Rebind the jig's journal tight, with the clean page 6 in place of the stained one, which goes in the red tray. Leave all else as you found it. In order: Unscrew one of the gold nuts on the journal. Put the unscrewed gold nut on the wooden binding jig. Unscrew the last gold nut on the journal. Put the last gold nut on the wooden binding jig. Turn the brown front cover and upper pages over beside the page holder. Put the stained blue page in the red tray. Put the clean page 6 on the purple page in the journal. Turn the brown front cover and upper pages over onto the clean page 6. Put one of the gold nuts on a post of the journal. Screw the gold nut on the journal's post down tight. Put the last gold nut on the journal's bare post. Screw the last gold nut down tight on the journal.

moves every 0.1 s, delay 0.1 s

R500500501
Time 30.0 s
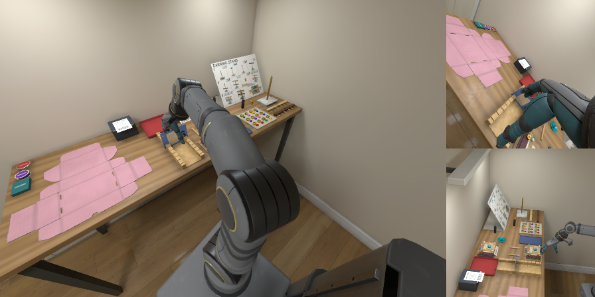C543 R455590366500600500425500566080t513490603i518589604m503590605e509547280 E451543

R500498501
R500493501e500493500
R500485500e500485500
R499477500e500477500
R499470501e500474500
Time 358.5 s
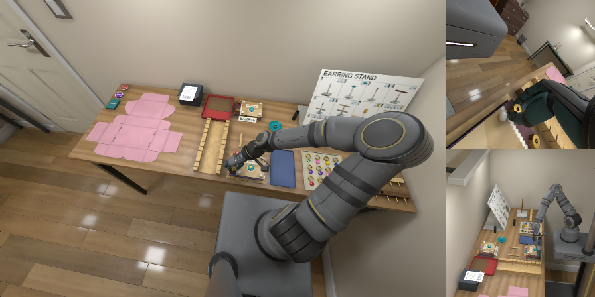C559 R511666323500600500400500493013t512526605i518552606m504552605e575561292 E509560

Rt504513496i499490496
R501500501500500500500t504514495i499489496
R501499500500499500500t501507498i499494498m500498499
R501499500500496500500t499500500i500499500m500500501
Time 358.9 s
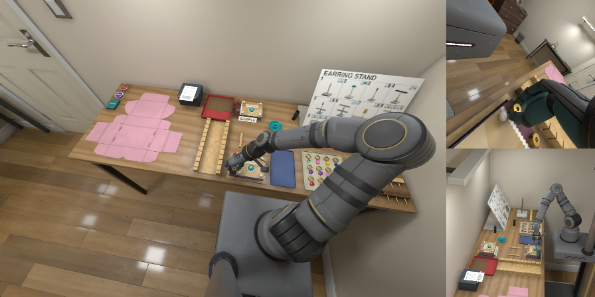C559 R511666323500600500400500493013t513526605i518553606m503552605e575561292 E509560

R500499500500482500500t499499500i500501500m500501500
R500499500500460500500t499498500i500501500m500502500
R500500500500440500500t500498500i500502500m500502500
R500500501500429500500t500498500i500502500m500503500
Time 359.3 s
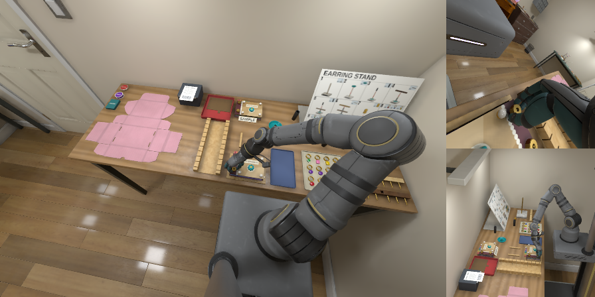C559 R511666323500600500409500458018t512523605i518554606m503554605e573564297 E509560

R501500501500426500500t500494500i500507500m500506500
R501500501500426500500t500496500i500505500m500504500
R501500500500426499500i499503499m500503500
R500500500500426499500t501500500
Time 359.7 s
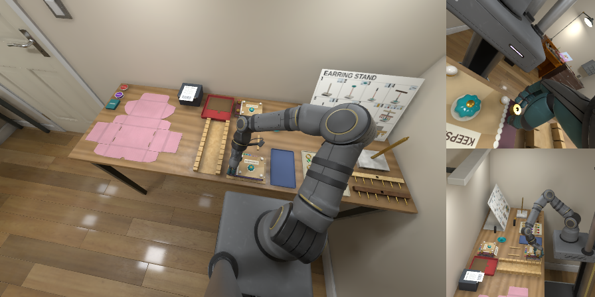C559 R511666323499600500474500404028t512519605i518560606m503559605e564572309 E509560

R500499500500438499500
R500499500500461500500
hold
hold
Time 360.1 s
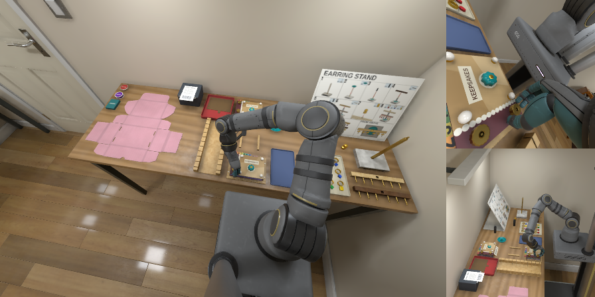C559 R512666323500600500529500404027t513519605i517560605m503559605e556575314 E509560

hold
Rt500504500i500497500m500497500
Rt500507500i500495500m500495500
Rm500495500
Rt500506500i500495500m500494500
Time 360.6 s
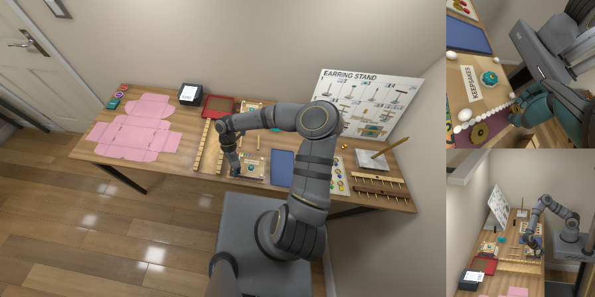C559 R511666323500600500529500404019t513523605i517556605m503555605e556575314 E509560

Rt500501499i500495500m500494500
Ri500495500m500494500
Ri501500500m500494500
Rt500509498i500497499m500499499
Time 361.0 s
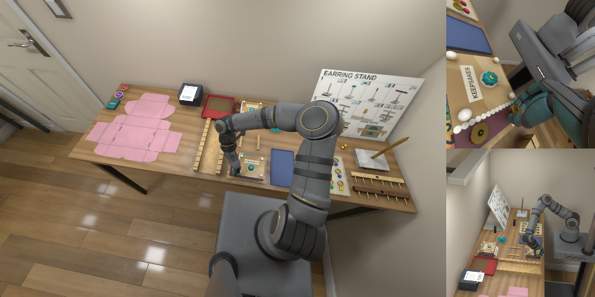C559 R511666323500600500529500404015t513524605i518553606m503550606e556575314 E509560

Rt501515496i500493497m501498498
hold
R501499500500504500500t501513497
R501499500500525500500m500496498
R501500500500549500500
R501500500500568500500t502513496
